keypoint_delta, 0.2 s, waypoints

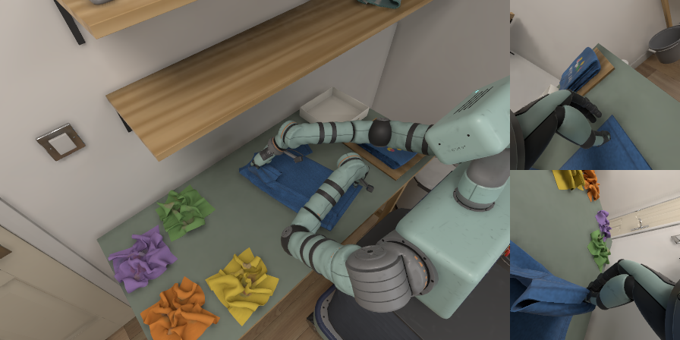R -43 835 682, -22 90 38, -87 0 -50, 0, tips 13 34 104, 18 41 105, 3 40 106. L 324 902 637, 0 100 0, -64 0 -77, 26, tips 13 -20 105, 18 -58 106, 3 -58 105. Base. Camera 1720, -5 78 62, 100 7 0

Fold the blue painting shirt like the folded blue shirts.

R499501498499500500499499500t505535479i496476486m501488493 L500500500t500500500i500500500m500500500 B500500500
